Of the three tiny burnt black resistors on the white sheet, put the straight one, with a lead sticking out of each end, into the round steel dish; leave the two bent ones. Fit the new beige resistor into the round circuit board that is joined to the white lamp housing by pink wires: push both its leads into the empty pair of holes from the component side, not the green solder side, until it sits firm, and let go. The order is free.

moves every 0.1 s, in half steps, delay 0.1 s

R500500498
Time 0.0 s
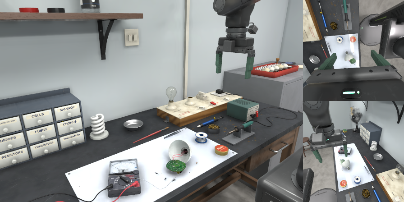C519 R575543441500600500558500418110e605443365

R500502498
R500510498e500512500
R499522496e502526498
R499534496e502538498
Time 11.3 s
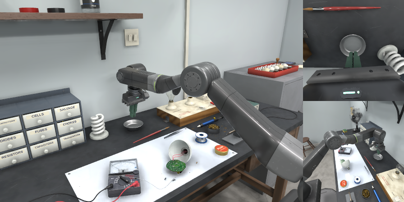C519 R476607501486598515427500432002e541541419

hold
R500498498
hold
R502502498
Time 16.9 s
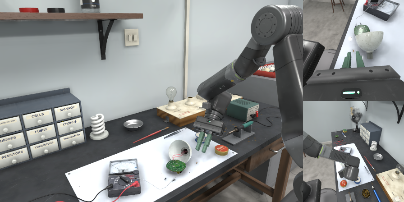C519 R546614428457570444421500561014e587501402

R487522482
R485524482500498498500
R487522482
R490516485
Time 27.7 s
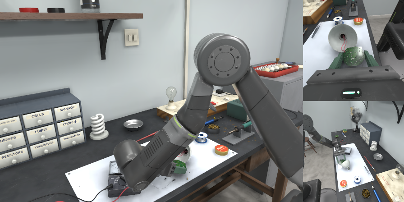C519 R523618414566554553563500422067e538515364

hold
R502498498500500500500
hold
hold
hold
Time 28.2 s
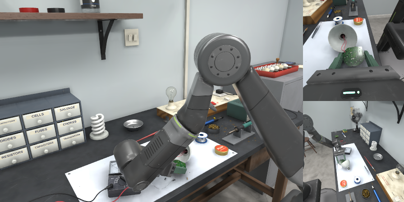C519 R523618414565554553563500422066e538515364

hold
R500498500497500506500
R500494500492500513500
R500490500485500520500
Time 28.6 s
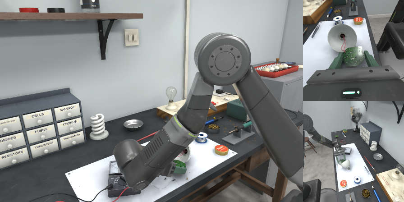C519 R522618414564557552563501422066e541513364

R498488498481500527500
R497490496480500531500
R496492499478500531500
R496494499478502531500
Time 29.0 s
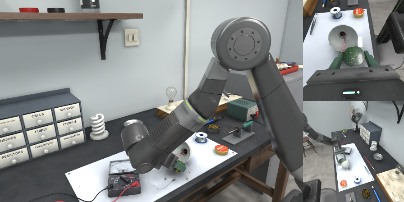C519 R522616414550575543562502422066e552505366

R496494499480502533500
R496494497480502533500
R497494496480502533500
R496496497480502533500
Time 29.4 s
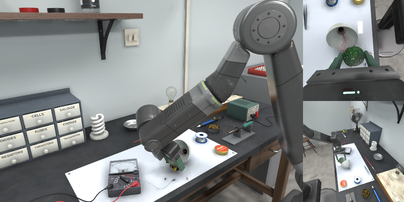C519 R520615413531591529560505420066e564499368

R496496499480502533500
R496498499482502535500
R496498497482504535500
R496498497482504535500
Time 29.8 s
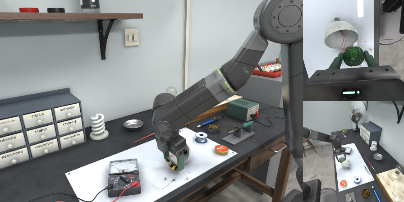C519 R519615413507599515557509418066e574494369

R496498499484504534500
R498498498484504534500
R497498496485502536500
R496500497485502536500
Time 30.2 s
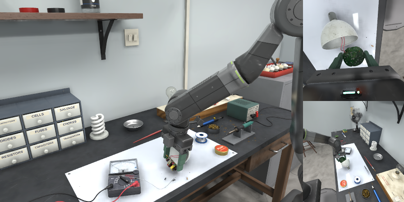C519 R518615413482598503552513416066e582492370

R496500497484504534500
R496500497484504534500
R496502497486504534500
R498502498488504530500
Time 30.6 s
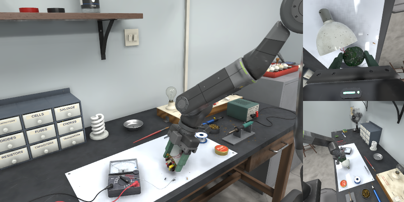C519 R517615412456590494546516413066e586492373

R500502498489506526500
R504504499498508512500
R508508501504512499500
R512510500506518487500
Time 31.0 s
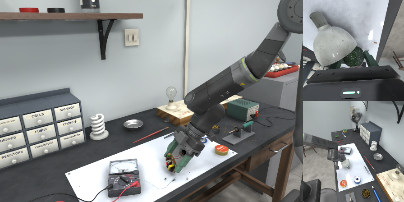C519 R517615413444582493538519410067e587491374

R516510502509522479500
R514510500511526474500
R510510499509528475500
R504506499509530477500
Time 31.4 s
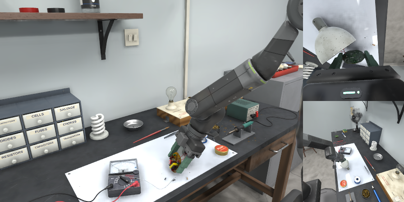C519 R521617414456590507525520405067e587491369

R498504500507532479500
R492502499506534483500
R490500501504536487500
R488500502504536487500
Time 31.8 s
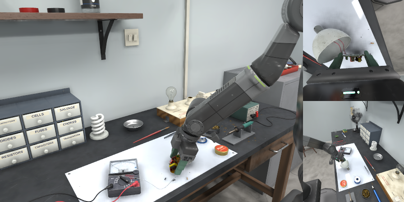C519 R520618414473594519505521402066e582492367

R488502502502536488497
R488502502500538488500
R490502501498538488500
R490502501496536488500
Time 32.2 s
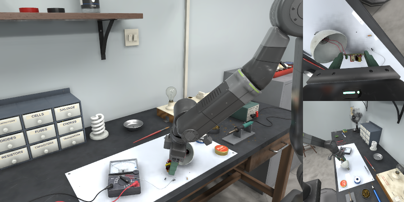C519 R517618414488596526480523405066e576494367

R490502501495536491500
R488502504495536493500
R489502506495538493500
R491502505493536493500
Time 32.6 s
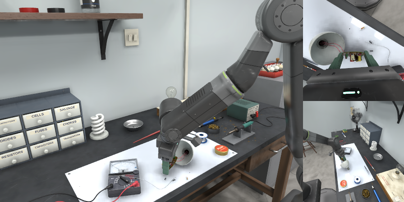C519 R515619415501597524456522413066e569497369

R490504503491534495500
R494508501486528500500
R496512501480520505500
R500510500483512508500
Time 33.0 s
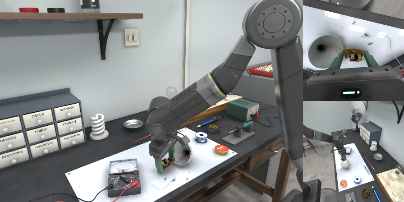C519 R513620416508599514437516424067e565499373

R500508500487504508500
hold
hold
hold
